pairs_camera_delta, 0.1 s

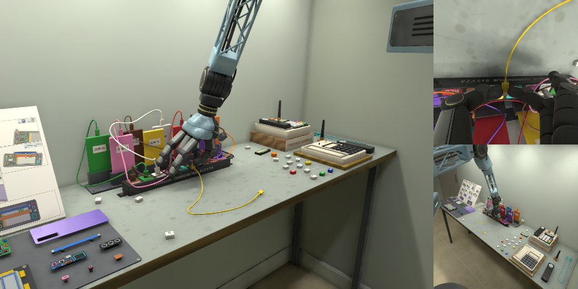R -82 66 1035, -28 92 29, -72 -1 -69, 7, tips 0 -17 158, 30 95 177, 0 13 162, -30 103 172. Base. Camera 1231, 0 -96 -29

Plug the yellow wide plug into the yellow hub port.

position x=-4 y=+6 z=+1 rotation rx=+0.8 ry=+1.9 rz=-1.8 grip=-7 thumb thumb_x=+0 thumb_y=+5 thumb_z=-2 index index_x=+0 index_y=+0 index_z=+0 middle middle_x=+0 middle_y=-9 middle_z=-5 ring ring_x=+0 ring_y=-7 ring_z=+4 | base forward=+0 left=+0 turn_left=+0.0
